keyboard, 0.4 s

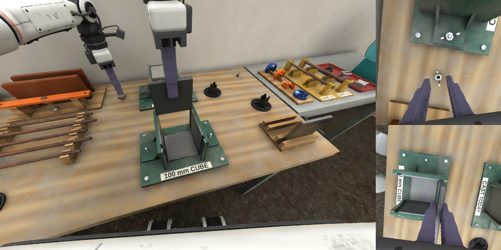R -40 189 273, 0 100 0, -25 0 97, 10. L -302 321 474, 0 100 0, 55 0 -84, 34. Base. Head -3 50. Camera 1176, 0 77 64, 100 0 0

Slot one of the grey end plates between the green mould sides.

R> f42 x10
